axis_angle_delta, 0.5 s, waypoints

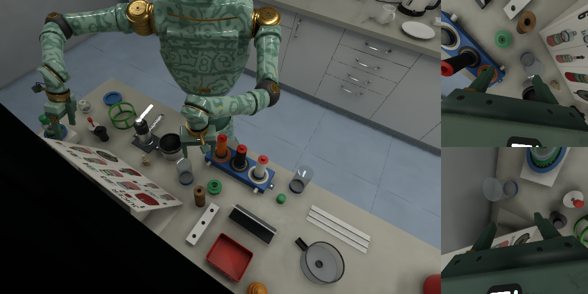R 482 -480 178, 32 -15 -93, -94 0 -33, 80. L 563 20 184, 6 -1 -100, 14 -99 1, 80. Base. Camera 1021 99 898, -57 -1 -82, -5 100 3

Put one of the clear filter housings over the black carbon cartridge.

right position: 0.0 0.0 0.0; rotation: 0.85 -0.33 0.41 0.1
left position: 0.6 -5.8 -1.9; rotation: -0.30 0.66 0.69 5.7
base: 0.0 0.0 0.0
